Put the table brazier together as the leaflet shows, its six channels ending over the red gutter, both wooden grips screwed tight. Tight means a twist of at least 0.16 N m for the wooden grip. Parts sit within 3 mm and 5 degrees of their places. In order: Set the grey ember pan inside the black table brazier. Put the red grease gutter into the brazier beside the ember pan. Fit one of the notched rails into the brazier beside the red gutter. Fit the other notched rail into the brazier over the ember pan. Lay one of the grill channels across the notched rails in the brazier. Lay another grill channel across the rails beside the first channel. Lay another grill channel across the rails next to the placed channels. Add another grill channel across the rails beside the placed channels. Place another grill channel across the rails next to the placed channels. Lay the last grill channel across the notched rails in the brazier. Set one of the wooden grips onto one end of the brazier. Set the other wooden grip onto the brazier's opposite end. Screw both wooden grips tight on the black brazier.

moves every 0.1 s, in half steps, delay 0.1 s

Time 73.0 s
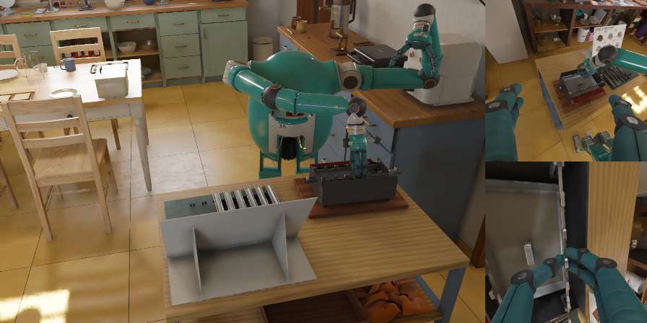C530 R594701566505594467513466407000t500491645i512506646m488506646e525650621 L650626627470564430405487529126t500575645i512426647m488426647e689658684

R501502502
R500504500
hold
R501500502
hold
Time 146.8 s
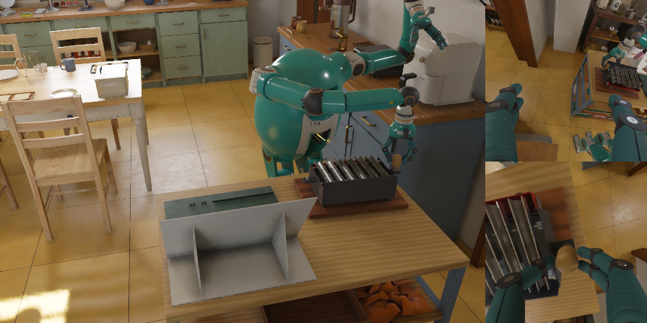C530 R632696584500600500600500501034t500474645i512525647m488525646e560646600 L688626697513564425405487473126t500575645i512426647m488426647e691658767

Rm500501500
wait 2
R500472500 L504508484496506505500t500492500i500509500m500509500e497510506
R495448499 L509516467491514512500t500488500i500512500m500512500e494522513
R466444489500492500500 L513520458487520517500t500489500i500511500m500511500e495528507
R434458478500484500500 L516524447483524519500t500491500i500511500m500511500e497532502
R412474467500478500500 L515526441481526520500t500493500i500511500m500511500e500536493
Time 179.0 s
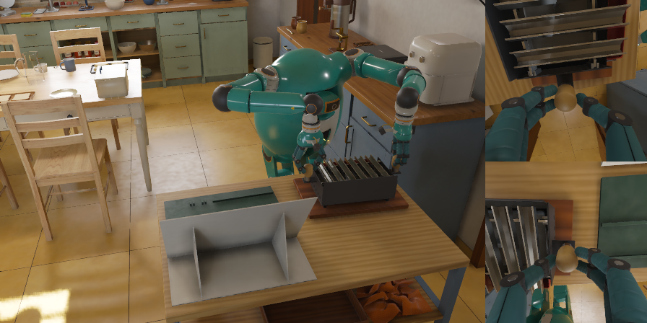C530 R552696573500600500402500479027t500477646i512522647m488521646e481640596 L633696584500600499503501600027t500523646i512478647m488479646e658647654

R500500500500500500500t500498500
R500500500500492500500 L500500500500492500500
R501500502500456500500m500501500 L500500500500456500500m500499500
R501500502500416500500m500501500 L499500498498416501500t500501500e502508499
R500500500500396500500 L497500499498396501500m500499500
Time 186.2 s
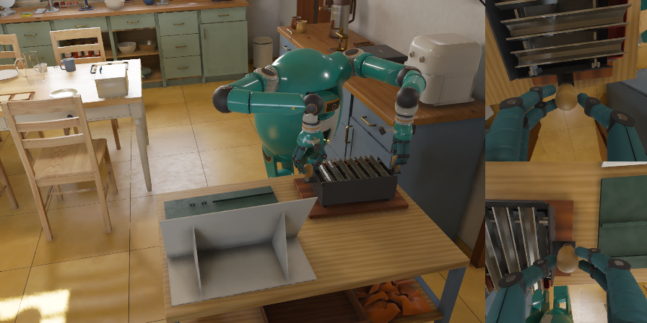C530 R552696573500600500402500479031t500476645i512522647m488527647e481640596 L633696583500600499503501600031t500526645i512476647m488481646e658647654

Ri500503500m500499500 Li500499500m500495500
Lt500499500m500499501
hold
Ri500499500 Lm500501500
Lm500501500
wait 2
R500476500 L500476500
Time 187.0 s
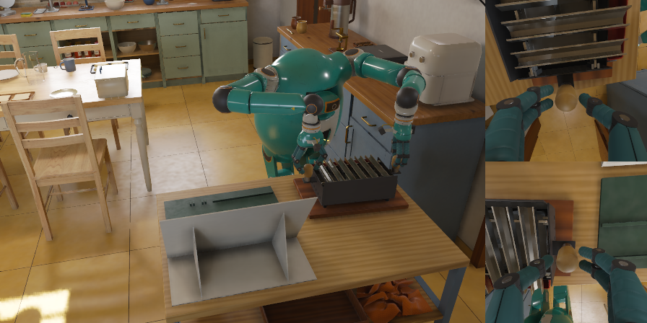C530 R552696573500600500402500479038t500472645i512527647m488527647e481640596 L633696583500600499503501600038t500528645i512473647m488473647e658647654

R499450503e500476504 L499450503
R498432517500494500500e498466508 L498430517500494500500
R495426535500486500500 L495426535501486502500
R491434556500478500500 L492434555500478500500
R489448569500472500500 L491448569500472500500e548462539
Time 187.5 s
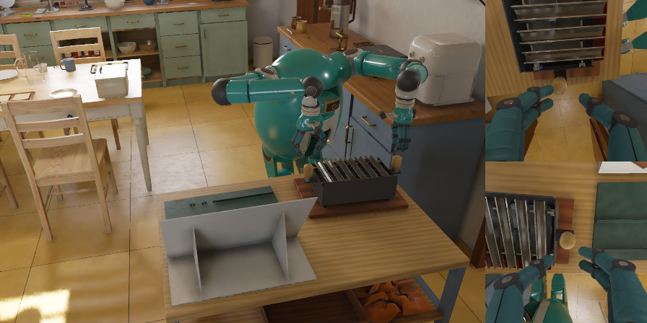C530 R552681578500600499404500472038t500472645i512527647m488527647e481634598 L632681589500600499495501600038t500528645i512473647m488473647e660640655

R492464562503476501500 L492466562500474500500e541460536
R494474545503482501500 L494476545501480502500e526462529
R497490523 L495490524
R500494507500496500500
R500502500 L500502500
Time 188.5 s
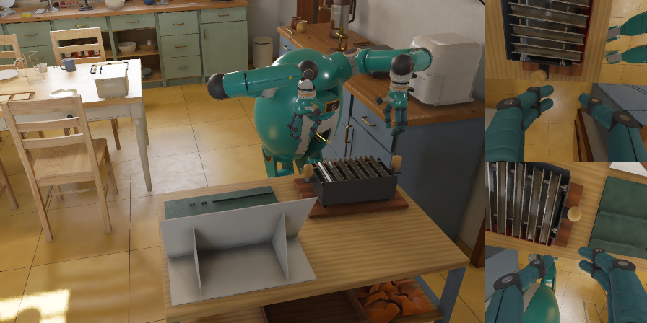C530 R550674590500600500410500456038t500472645i512527647m488527647e477630601 L631674601500600499478501598038t500528645i512473647m488473647e668631663

hold
hold
hold
hold
hold
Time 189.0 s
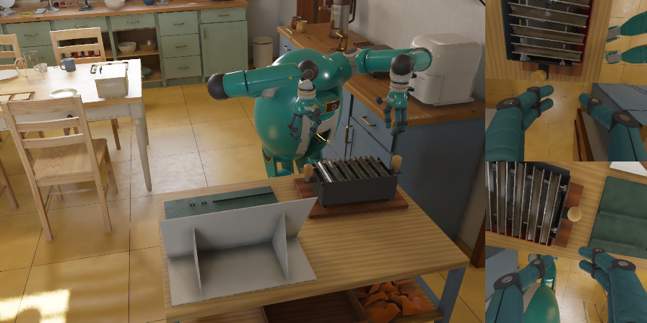C530 R550674590500600500410500456038t500472645i512527647m488527647e477630601 L631674601500600499479501598038t500528645i512473647m488473647e668631663

done
